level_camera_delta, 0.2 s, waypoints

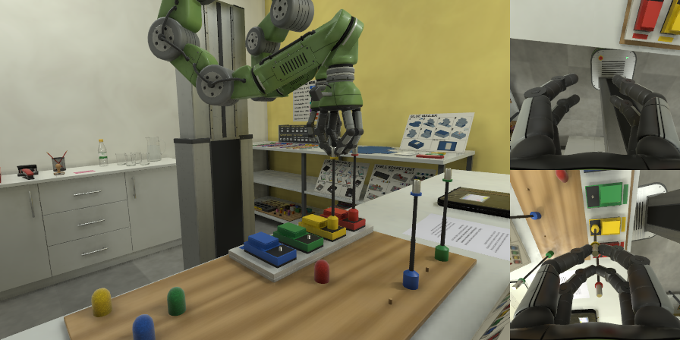R 192 72 681, 0 100 0, -60 0 80, 5, tips 18 -10 145, 18 12 145, -18 6 146, -18 -4 146. L 225 64 969, 0 100 0, -72 0 -70, 49, tips 18 33 147, 18 -32 147, -18 -32 147, -18 32 147. Base. Camera 1057, -1 17 99, 100 3 0

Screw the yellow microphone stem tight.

R503500491500561500495t500520489i500471484m500471481r500530480 L500500500500500500501t500500501i500500500m500500500r500500500 B500500500
